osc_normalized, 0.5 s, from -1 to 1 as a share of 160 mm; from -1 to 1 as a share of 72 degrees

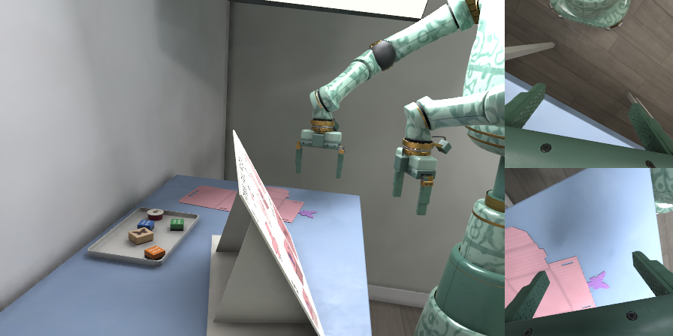R 491 -197 96, 3 12 -99, -86 51 3, 110. L 342 65 104, 0 0 -100, 0 100 0, 110. Base. Camera 893 989 467, -16 -94 -29, -99 15 5

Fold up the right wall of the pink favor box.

[-0.004, -0.184, 0.029, -0.089, 0.018, 0.110, -1.00, 0.000, 0.000, 0.000, 0.000, 0.000, 0.000, -1.00, 0.000, 0.000, 0.000]
